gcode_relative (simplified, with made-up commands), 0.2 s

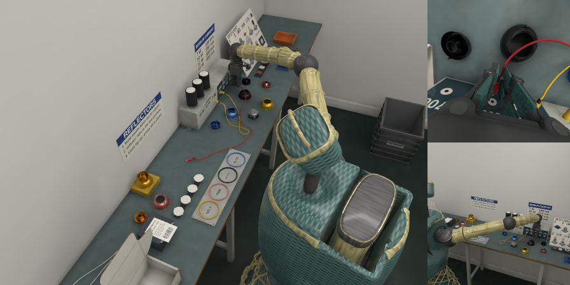R 836 -718 61, 1 0 -100, -21 98 0, 11. Base. Camera -127 686 1322, 44 -53 -72, -79 -60 -5

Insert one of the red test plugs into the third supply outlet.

G91 G1 X9.4 Y4.3 Z-0.6 A-0.3 B-0.7 C0.0 S0.4
